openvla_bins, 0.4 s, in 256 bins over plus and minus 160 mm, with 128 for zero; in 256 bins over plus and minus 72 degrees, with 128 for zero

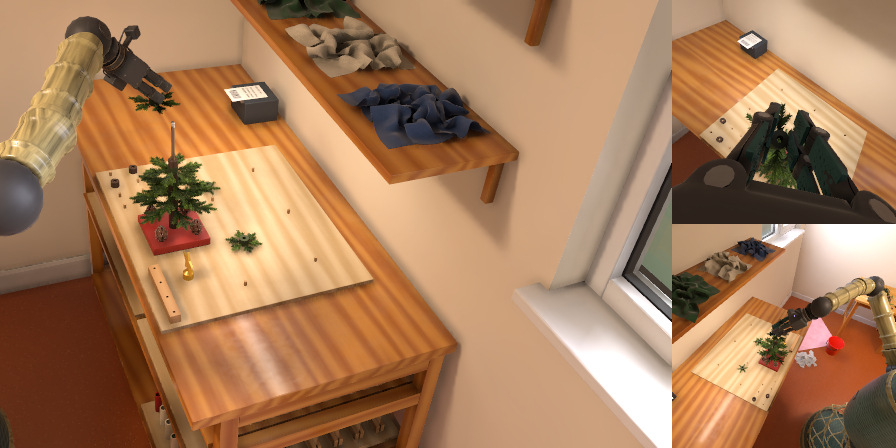R -399 -301 1759, 37 26 89, 76 46 -45, 21. Camera 2084, 12 -79 -61

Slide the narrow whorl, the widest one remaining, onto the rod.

140 155 104 128 128 128 0
